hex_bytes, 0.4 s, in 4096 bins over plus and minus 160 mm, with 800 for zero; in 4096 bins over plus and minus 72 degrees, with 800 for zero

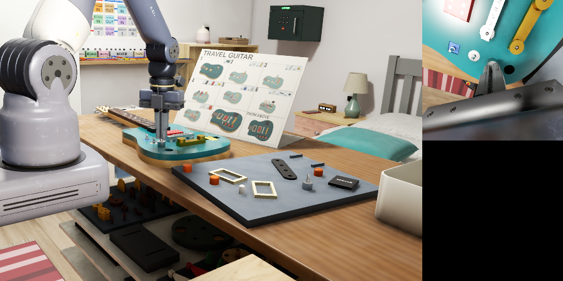R -122 281 1081, 0 100 0, 98 0 -21, 4. Base. Camera 354, 1 26 97, 100 -4 0

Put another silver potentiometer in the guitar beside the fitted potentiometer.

7FD7FD841800800800FFE800800800
